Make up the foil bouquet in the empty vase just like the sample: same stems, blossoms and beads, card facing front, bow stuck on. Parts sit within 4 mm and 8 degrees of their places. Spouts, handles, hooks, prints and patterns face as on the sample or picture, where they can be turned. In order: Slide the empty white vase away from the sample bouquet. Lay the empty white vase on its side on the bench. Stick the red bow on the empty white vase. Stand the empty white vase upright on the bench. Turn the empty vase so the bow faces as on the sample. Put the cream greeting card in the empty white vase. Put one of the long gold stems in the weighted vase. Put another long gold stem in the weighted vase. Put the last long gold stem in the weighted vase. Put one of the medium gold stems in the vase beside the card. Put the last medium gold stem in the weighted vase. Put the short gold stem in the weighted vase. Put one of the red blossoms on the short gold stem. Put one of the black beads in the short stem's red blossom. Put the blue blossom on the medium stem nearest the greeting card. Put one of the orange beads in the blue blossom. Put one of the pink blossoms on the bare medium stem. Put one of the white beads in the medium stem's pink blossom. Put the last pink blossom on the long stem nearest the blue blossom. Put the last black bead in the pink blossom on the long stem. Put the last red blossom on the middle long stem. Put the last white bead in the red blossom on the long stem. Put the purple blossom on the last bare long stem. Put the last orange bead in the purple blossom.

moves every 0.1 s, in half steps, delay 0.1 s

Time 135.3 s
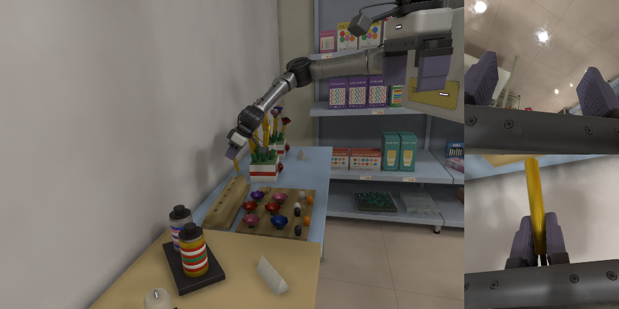C518 R497593528444581518467498406013e575520575 L576521377500600500498500600094e621501314

R621488520505530522500
R621488520505530522500
R621488522505530522500
R617486538505532524500e543516537
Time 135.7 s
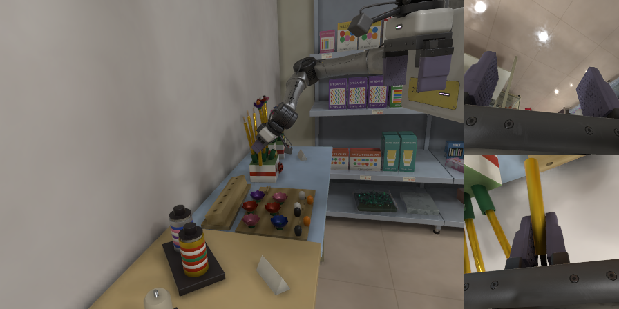C518 R523589532437570533448494415013e584523586 L576521377500600500498500600094e621501314

R604480560505534526500e549506543
R573476590507534525500
R541474612507534525500
R520478614505530522500
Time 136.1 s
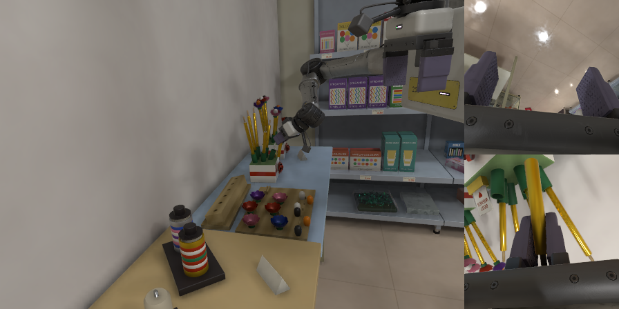C518 R542584548435556551431485429013e598524596 L576521377500600500498500600094e621500314

R508484602504524518500
R500502564503516512500
R493518529
R493516509
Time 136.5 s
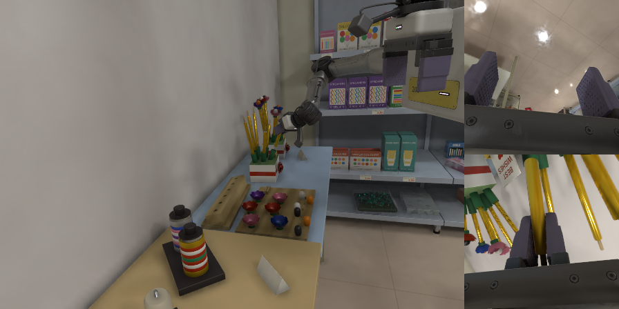C518 R543583567438548562423478440013e606524601 L576521377500600500498500600094e621500314

hold
hold
R502500500500502500500
R500500498
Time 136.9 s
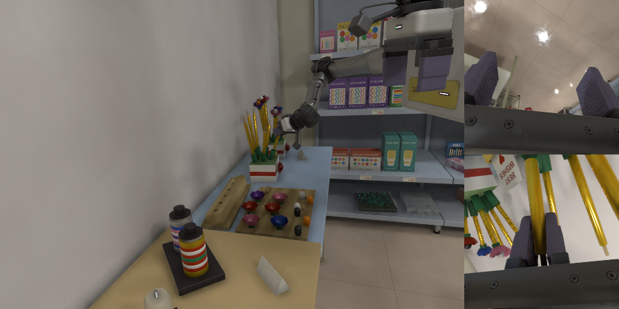C518 R543584567438548562423478440013e607524601 L576521377500600500498500600094e621500314

hold
hold
hold
R500502500
R498506500
